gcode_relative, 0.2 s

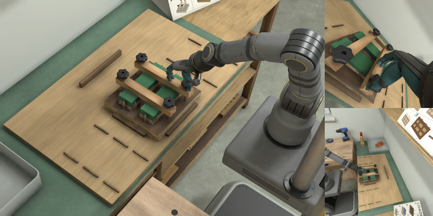R 429 70 144, 0 0 -100, 100 -2 0, 60, tips 11 -2 104, 18 71 105, 3 71 105. Base. Camera -111 1003 1326, 34 -53 -78, -80 -60 6

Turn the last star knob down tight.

G91 G1 X12.9 Y-4.9 Z-0.9 A-0.1 B0.1 C2.5 S53.1
M100 (thumb) 1.5 3.3 0.5
